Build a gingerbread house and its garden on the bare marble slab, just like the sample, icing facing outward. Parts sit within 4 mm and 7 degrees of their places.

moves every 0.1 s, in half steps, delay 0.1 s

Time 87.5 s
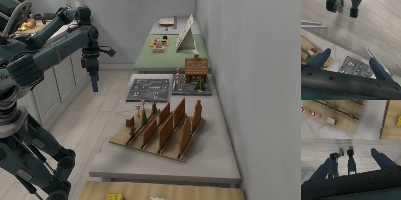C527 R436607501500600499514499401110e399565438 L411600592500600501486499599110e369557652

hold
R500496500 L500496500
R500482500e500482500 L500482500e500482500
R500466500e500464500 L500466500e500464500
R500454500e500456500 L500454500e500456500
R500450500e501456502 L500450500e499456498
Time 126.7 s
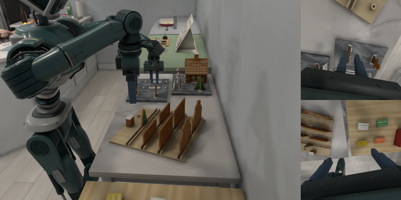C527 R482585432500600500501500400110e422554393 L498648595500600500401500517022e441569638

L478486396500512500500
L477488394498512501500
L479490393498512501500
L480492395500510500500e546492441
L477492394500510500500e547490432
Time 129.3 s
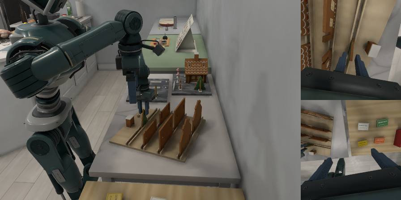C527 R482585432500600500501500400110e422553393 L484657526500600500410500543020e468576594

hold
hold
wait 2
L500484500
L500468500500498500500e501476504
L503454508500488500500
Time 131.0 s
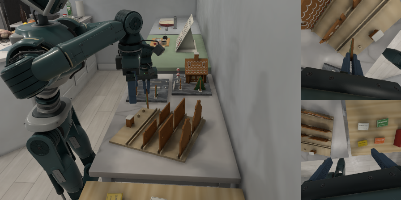C527 R482585432500600500501500400110e422553393 L488639550500600500401500485007e460566616

L512488561502464499500e472486541
L513488563502462499500
L511488559500464500500
L511490559500464500500
L512490561500462500500
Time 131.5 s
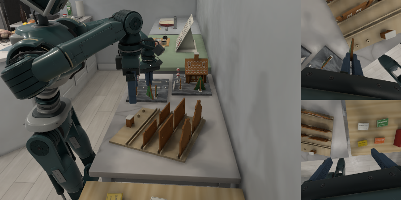C527 R482585432500600500501500400110e422554393 L491636566500600500413500452007e452563627

L512490561503462501500
L512492561502464499500
L512492561500464500500
L512492561500462500500
L512492561500462500500
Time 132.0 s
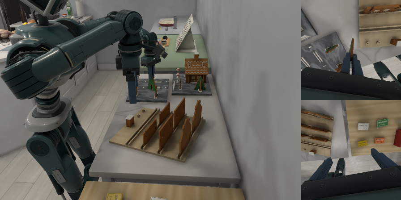C527 R482585432500600500501500400110e422554393 L495633583500600500435500424007e444563636

L512494561500464500500e477494518
L512496561500464500500
L512500561502464499500
L511508559502464499500
L512514555500464500500
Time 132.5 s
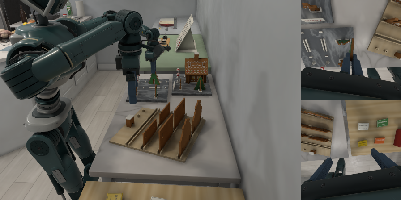C527 R482585432500600500501500400110e422554393 L498632600500600500466500406007e437563641

L508522537500470500500
L504524518500480500500
L500516506502490499500
hold
hold
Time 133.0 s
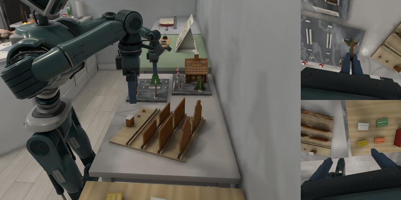C527 R482585432500600500501500400110e422554393 L500637609500600500489500401007e435565643

hold
L502512499
L502526499498502501500
L502536499
L502538499
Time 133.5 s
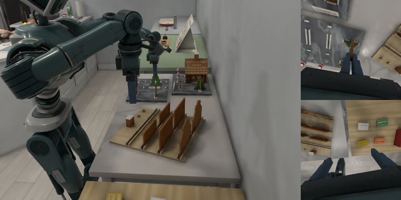C527 R482585432500600500501500400110e422554393 L500640609500600500488500401007e436566642

L500540500
L500540500
L500540500
L500538500
L498534501
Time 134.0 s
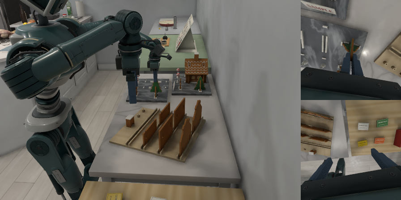C527 R482585432500600500501500400110e422554393 L500650608500600500488499401007e438571641

L500526500e505500496
Le505496496
L502502499
R500500500
hold
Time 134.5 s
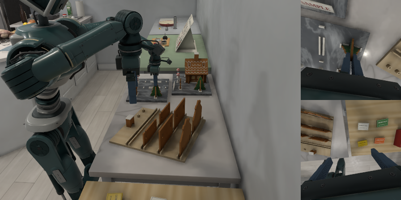C527 R482585432500600500501500400110e422554393 L500656608500600500488499401007e439572640

L500500500500500500514
hold
hold
hold
L500496500
